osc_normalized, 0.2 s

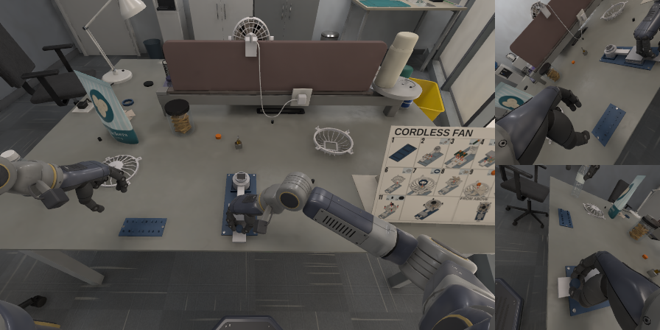R 394 23 36, -18 11 -98, 51 86 0, 14, tips 15 32 124, 24 61 125, 6 62 125, -10 43 56, -22 41 51. L 410 345 172, 0 0 -100, -91 42 0, 50, tips 15 -14 124, 23 -79 125, 6 -79 125, -10 -40 66, -21 -39 59. Base. Head 0 48. Camera 112 1 625, 67 0 -74, 0 -100 0

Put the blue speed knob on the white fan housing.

[0.000, 0.000, 0.000, 0.000, 0.000, 0.000, 1.00, 0.001, -0.033, 0.013, 0.000, 0.015, 0.003, 0.001, 0.013, 0.006, 0.000, 0.000, 0.000, 0.000, 0.000, 0.000, 0.000, 0.000, 0.000, 0.000, 0.000, 0.000, -0.04, 0.000, 0.000, 0.000, 0.000, 0.000, 0.000, 0.000, 0.000, 0.000, 0.000, 0.000, 0.000, 0.000, 0.000, 0.000, 0.000, 0.000, 0.000, 0.000, 0.000]
